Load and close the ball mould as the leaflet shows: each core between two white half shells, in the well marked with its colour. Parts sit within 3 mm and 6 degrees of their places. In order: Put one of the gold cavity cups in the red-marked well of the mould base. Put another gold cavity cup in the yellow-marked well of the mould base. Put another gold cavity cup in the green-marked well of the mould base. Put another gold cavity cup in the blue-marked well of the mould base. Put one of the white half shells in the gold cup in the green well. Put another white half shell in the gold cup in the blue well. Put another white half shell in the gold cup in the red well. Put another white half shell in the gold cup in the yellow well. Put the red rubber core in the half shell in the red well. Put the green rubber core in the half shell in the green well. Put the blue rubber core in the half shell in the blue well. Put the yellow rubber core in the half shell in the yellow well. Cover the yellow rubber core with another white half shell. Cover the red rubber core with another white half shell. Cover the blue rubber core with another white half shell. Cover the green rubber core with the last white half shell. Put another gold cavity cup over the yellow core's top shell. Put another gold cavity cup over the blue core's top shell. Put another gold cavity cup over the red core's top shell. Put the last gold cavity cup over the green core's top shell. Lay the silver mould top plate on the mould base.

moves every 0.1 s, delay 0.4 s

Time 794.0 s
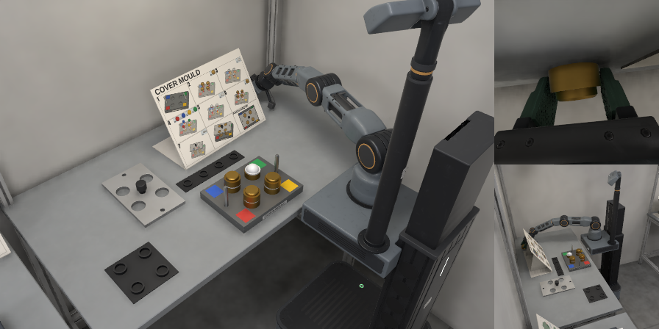C540 R496766677439571536449499414054e564703587

R508442491
R513444486
R517450481
R524458473
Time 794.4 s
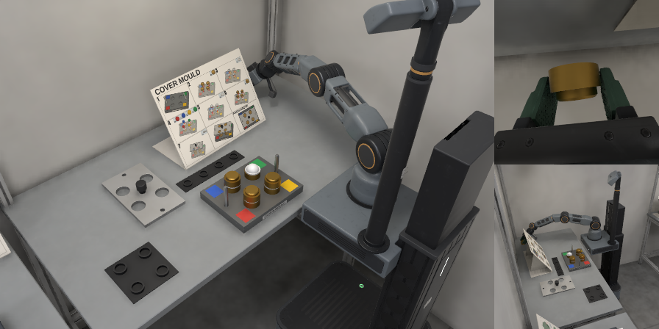C540 R497750676439571536449499414054e565691585

R529469466
R534482461
R536492458
R535498455
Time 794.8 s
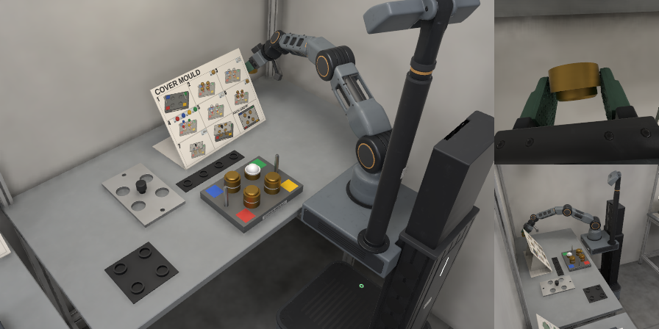C540 R502727671439571536449500414054e569672579

R533500454500499500500
R530501452500494500500
R526500452500489500500
R521500451499485499500
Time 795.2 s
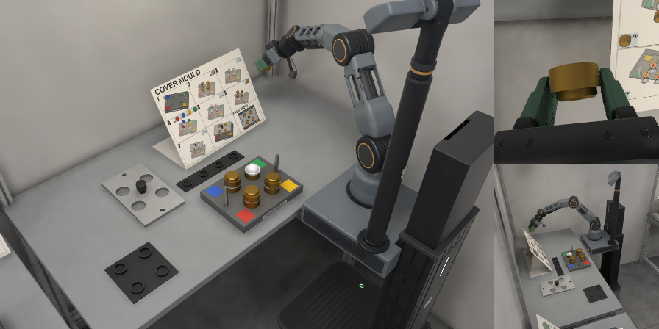C540 R516719655439571536449500414054e578652565

R516500452499482499500
R512500452500480500500
R508500453500480500500
R503500453500480500500
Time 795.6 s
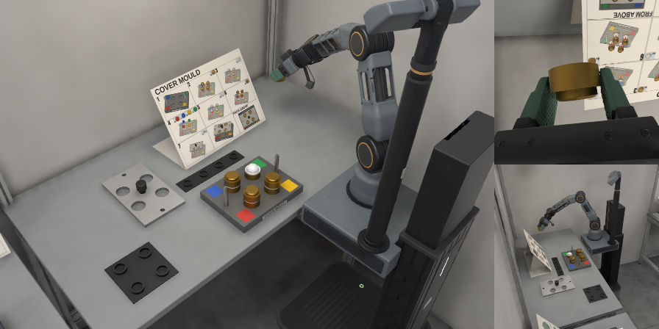C540 R528719636436570532455500411054e587642551

R499500455500480500500
R495500456500480500500
R492499456500480500500
R489499457499480500500
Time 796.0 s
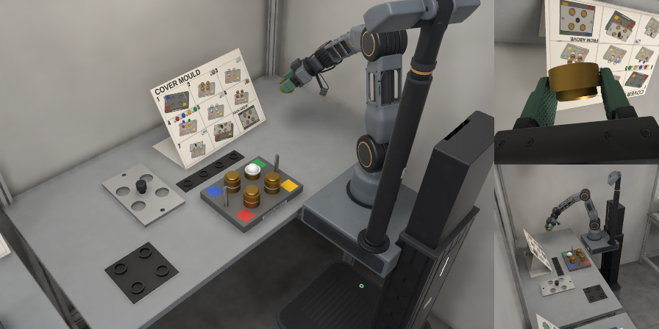C540 R534719616431571514480500402054e591637541

R488499459499480500500
R486500460500480500500
R483499460500480500500
R481499462500480500500
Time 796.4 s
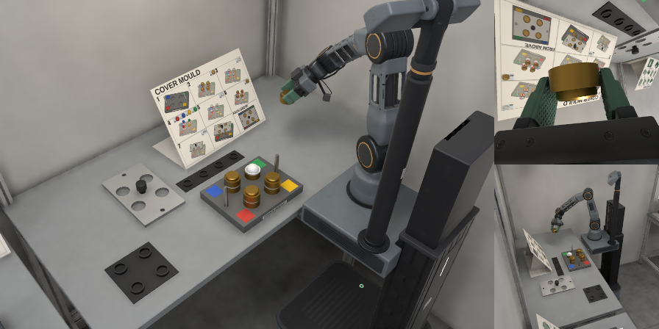C540 R533719598430571494508500400054e593635535

R481499464499480501500
R481500464499480501500
R479499464500480500500
R477499464500480500500
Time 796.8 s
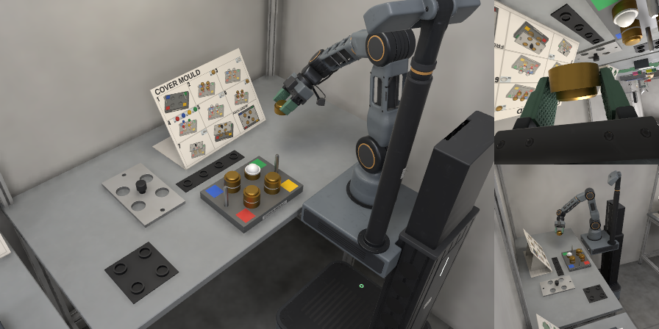C540 R527719581434571475535500407054e592635531

R477499464500480500500
R477500465499481500500
R477503466500481501500
R480516470500480501500
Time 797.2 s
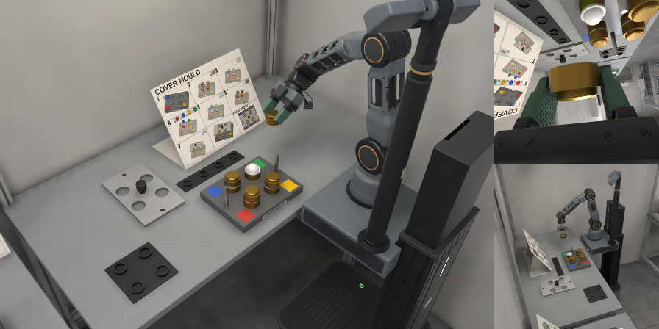C540 R519719566444571457560499420054e589635531

R484529477500480500500
R490539485499481500500
R495544491499482500500
R499540495500486500500
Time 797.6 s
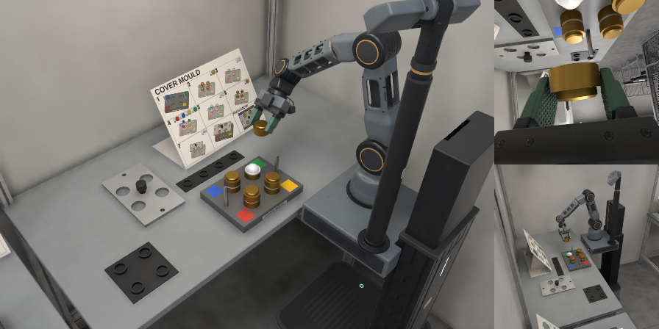C540 R510720551458571443580499440054e583636532

R500532498500490500500
R501517500
hold
hold
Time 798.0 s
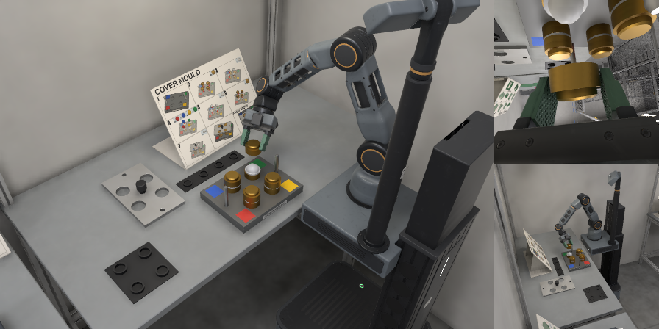C540 R505735543475571434593499464054e569643540

hold
R501508499
R501517498
R501519499
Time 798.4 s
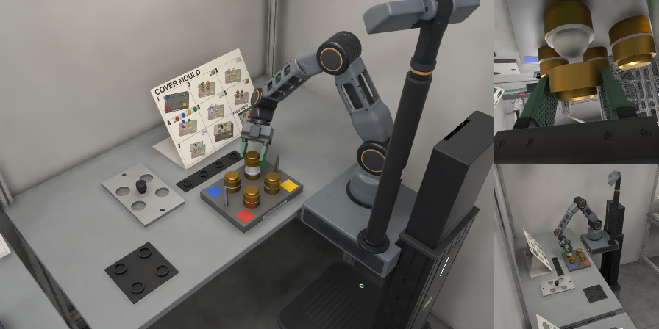C540 R505744543481570432596499473054e563647543

R500514500
R501508501
R500505500500500500512
hold
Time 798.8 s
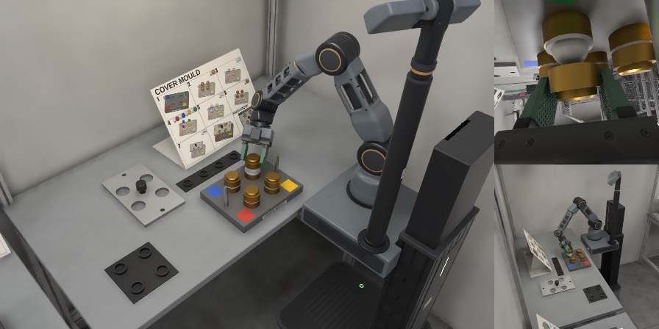C540 R505747542481571432596499473054e561648544

hold
hold
hold
hold
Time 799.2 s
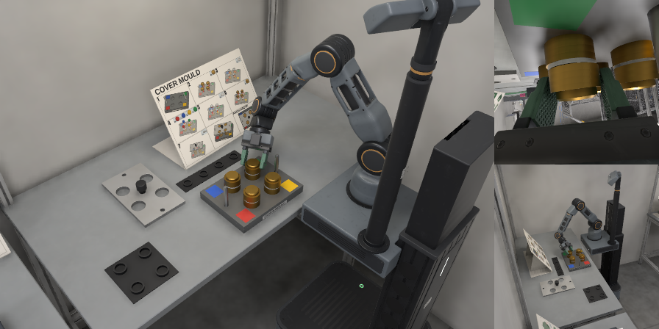C540 R505752542481570432596499473054e559650546

R501487500503497500500
R500474500506494499500
R495469499509490498500
R488475498511487498500
R480482496512486498500
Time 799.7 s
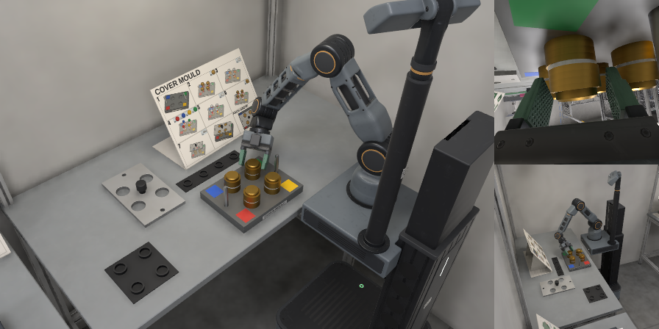C540 R505752542481571432596499473066e559650546

R476488495513486499484
R474493495513486499500
R474496495513485500500
R473498495513485501500
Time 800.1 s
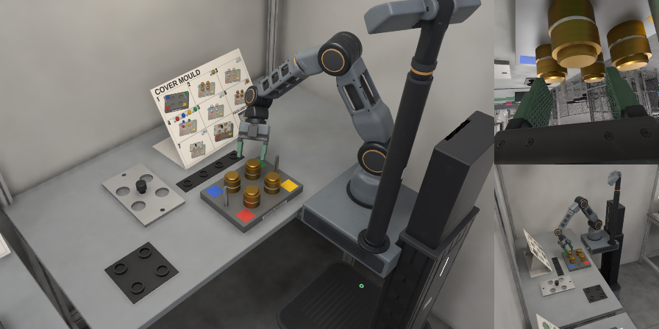C540 R503741542491579439599500486066e563646540

R474500495513486502500
R473500495513486502500
R474501496513486503500
R474502496512486504500
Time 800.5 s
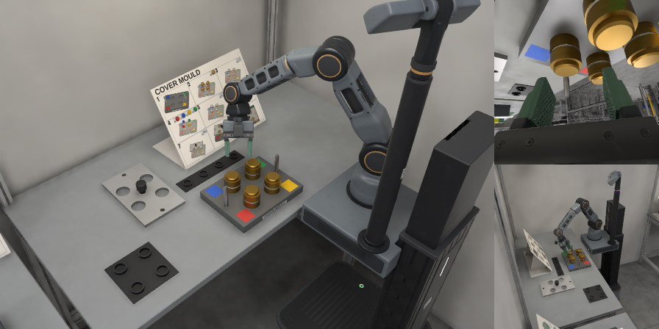C540 R493737540504589454600499507055e558648535

R474502496512486505500
R474502496512486505500
R474502496512486506500
R473502496512486506500
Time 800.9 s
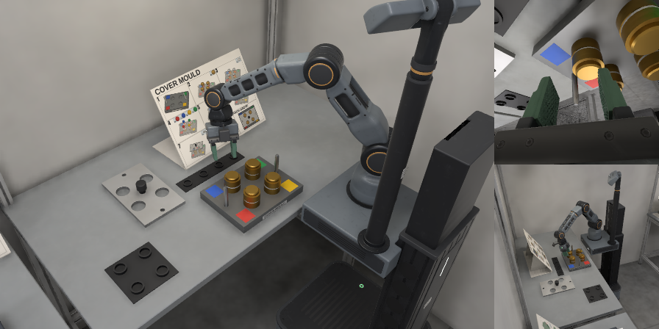C540 R482738538509596473596499527050e551651531

R473503496511486507500
R473503495511486508500
R473503496511485508500
R472503495510485509500
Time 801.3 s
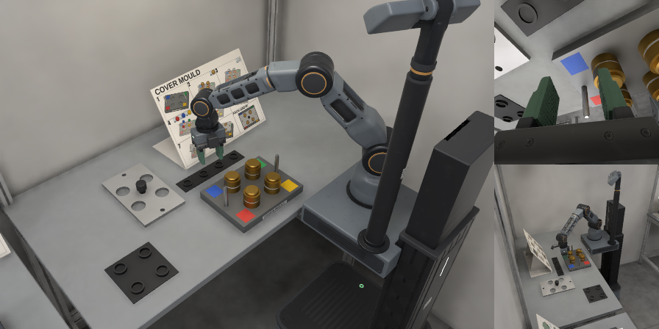C540 R471739536505599491589500547050e545655527

R472504495509486509500
R472504495509486510500
R471504495509486510500
R471505494508486510500
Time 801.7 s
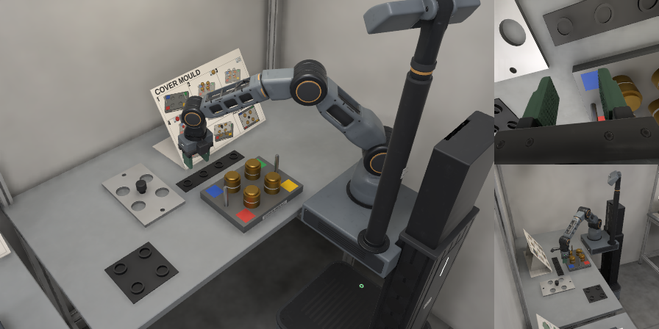C540 R459740534495600507577499564050e541659523

R470505494508486511500
R470506494507485512500
R469506493506485512500
R468507493505486512500
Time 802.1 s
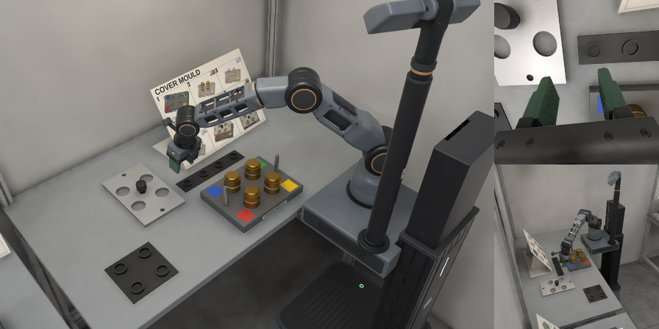C540 R447742532479596517562500579050e537664520

R468509492505486512500
R472511493504489510500
R477512495503492508500
R486508497501495505500
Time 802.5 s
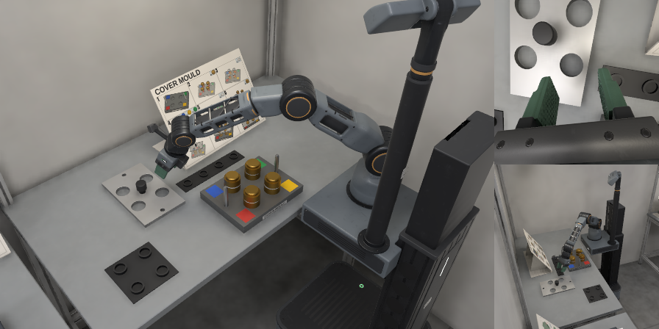C540 R435744529460589520544500590050e534668519

hold
hold
hold
R494511503500501500500
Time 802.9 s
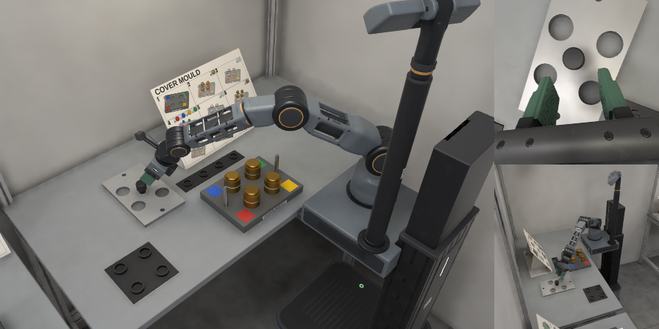C540 R423749526445582517528499596050e529676518

R488522506
R485527507499501500500
R485522505
R487519504
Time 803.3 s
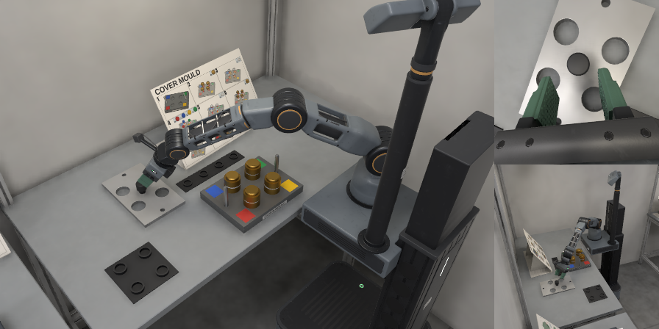C540 R421749525443581516526500596050e529677518

R488517504500500500460
R492512503500500500460
R496505501500500500460
R499501500
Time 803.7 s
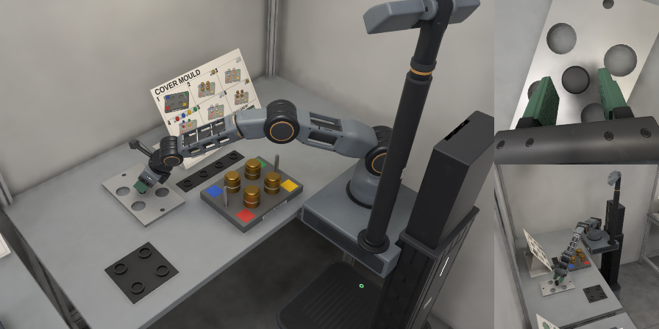C540 R416758528443581516528501596050e524689519

R500500500500500500460
R500500501500500500466
hold
hold
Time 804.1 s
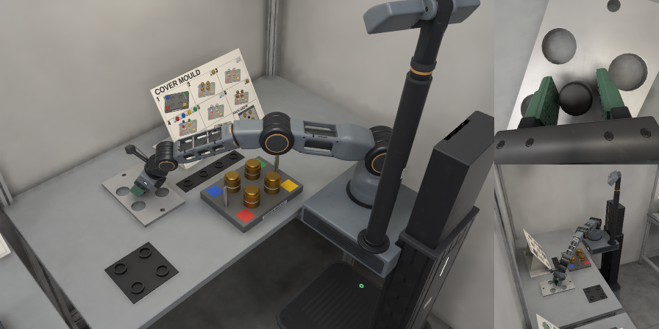C540 R412764529444581516528501596042e522699519

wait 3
R500491500500501500500
R501480500500502500500
R504464500500508501500
R510454501500514501500
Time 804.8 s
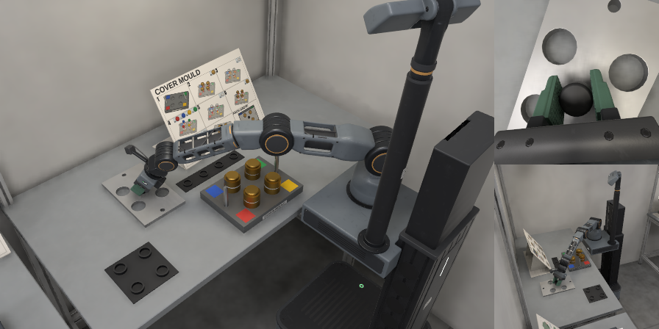C540 R412764529444581516528500596034e522699519

R521453500500517501500
R530459500500518501500
R537466500500518501500
R540473501500519500500
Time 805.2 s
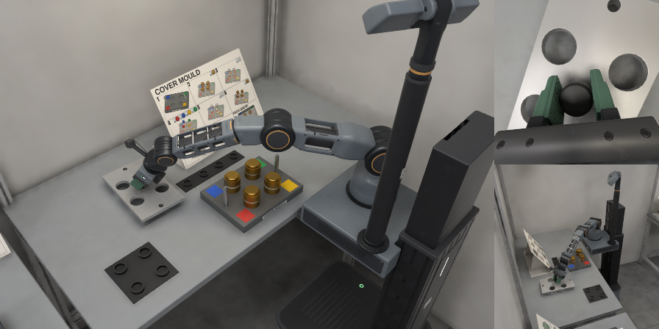C540 R413756529445581521536500593034e523695519

R540479501500519500500
R541482501499519500500
R542484500499519500500
R542485500500519500500
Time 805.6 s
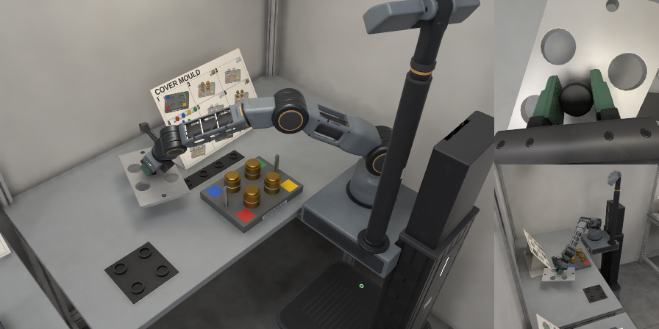C540 R426742530452581535559500581034e529676516

R542487500500519500500
R542489500500519500500
R543490500500519500500
R543491499500519500500
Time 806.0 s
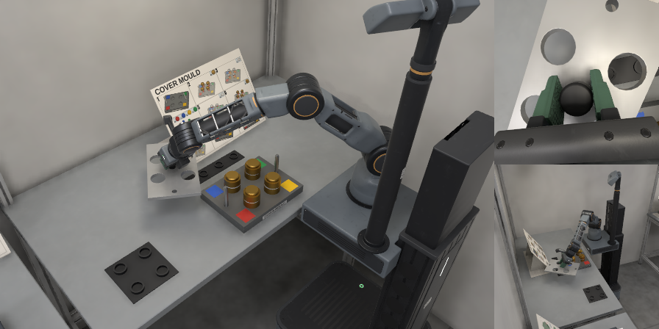C540 R442736531464581546579501561033e538663514

R544491500500519500500
R544492500500519500500
R544494499500519500500
R545495499500519499500
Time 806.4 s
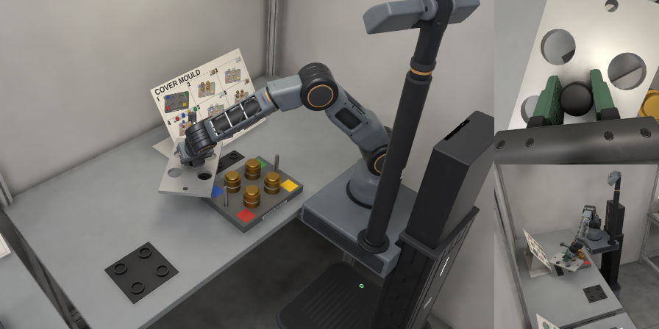C540 R460733531478581555593500537033e546655512

R546495499500519499500
R548496499500519500500
R549498499500519500500
R548501499500517499500
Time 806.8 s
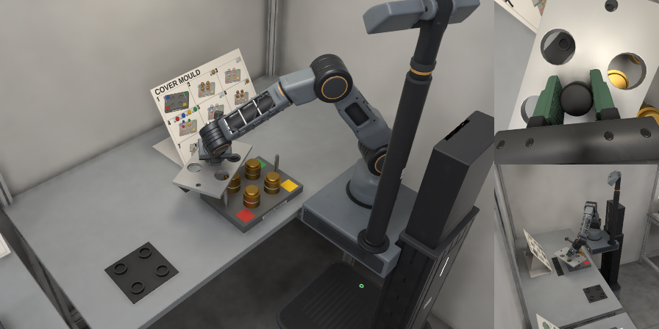C540 R477731531493581559599501510033e553649512

R540504499500513499500
R529505499500508500500
R515503498500504500500
hold
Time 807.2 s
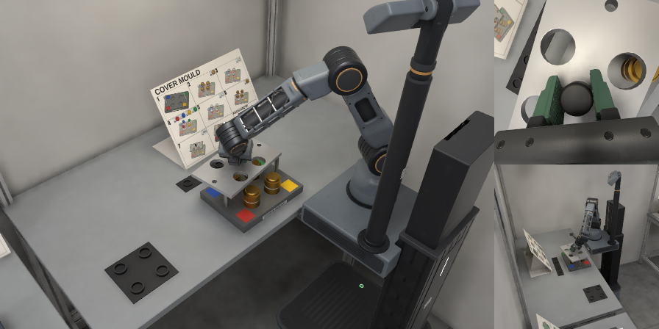C540 R497731532510581558598501483033e561643513

hold
hold
R500500500500502499500
R499503501500503499500
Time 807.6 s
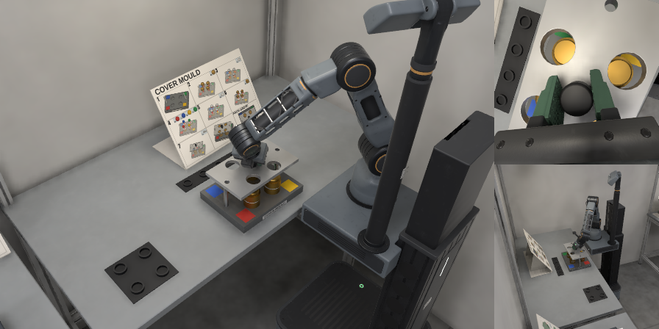C540 R507733531516581556596501473033e566641513

R498505501
R499506500
R501507499
R501508499
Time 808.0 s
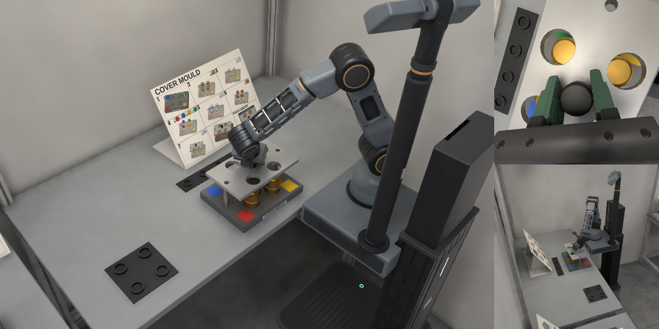C540 R507734532517581556596500471033e565641513

R500509499500500500500
R500509499
R500507499
R500504500
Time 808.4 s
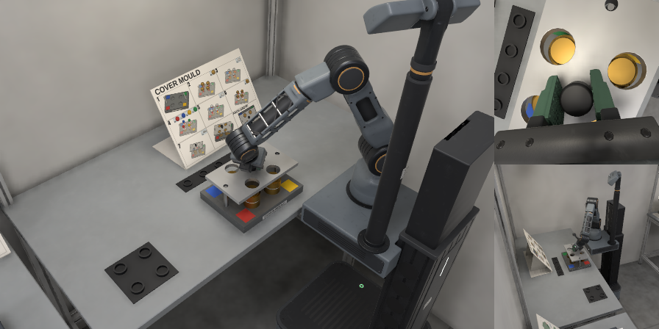C540 R506738532518581556595499470033e562643513

R500502500
R500502500
hold
hold
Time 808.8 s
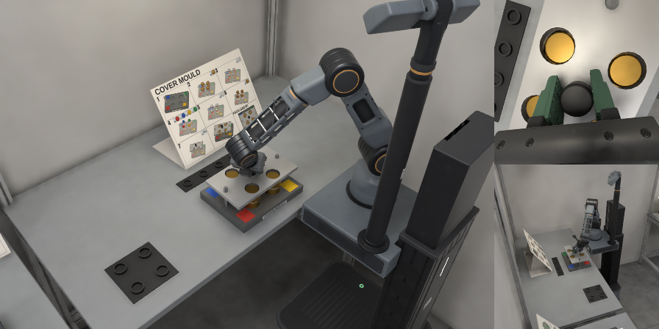C540 R506742531518581556595499470034e560644512

R501500500500500500517
R501500501500500501500
hold
hold
R500500500
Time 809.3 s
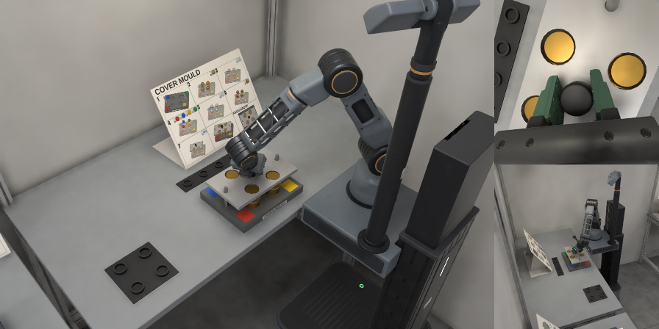C540 R506743532519581556595499470033e559645512

hold
hold
hold
R500483500
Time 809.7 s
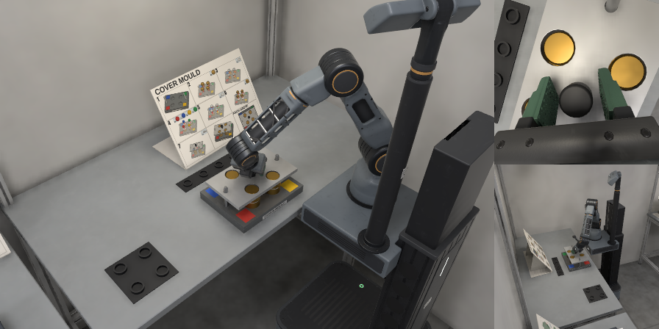C540 R506743532518581556595500470051e559645513

R501465500500500500540
R501451500500500500540
R501446501500500500540
R500446501500500500540
R501451500500500499540
R500469500501500499534
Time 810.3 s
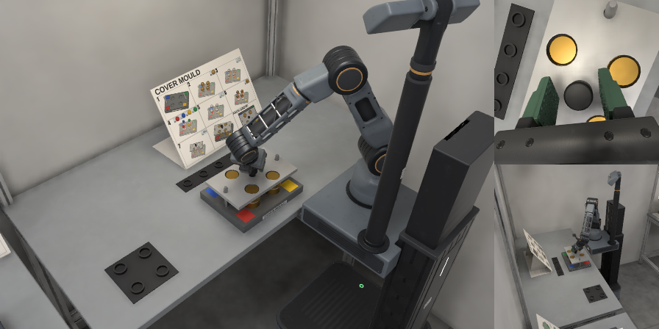C540 R506736532518581556595500470051e563642513

hold
hold
R500501500500500500500
hold
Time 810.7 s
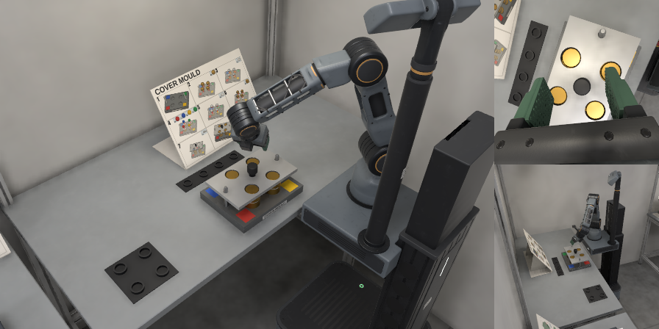C540 R507715532517581556595500470069e574638515

hold
hold
hold
hold
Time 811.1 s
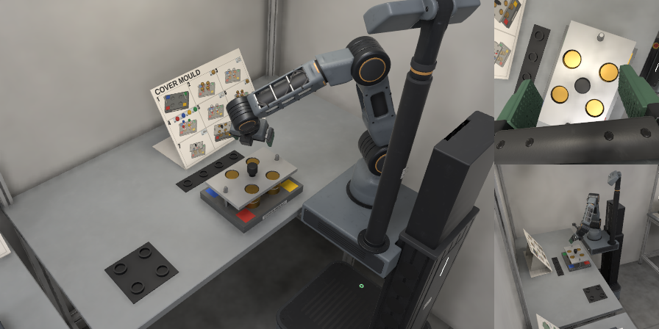C540 R506712532518581556595500470094e575637515

hold
hold
hold
hold
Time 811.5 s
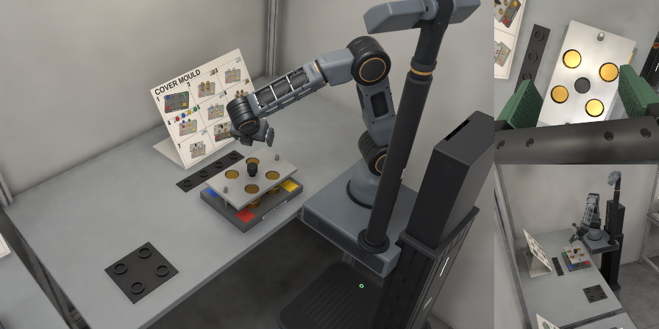C540 R506712532518581556595500470094e575637515

hold
hold
hold
hold
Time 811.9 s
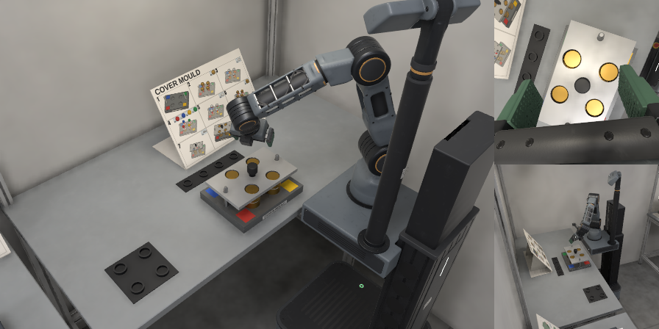C540 R506712532518581556595500470094e575637515

done
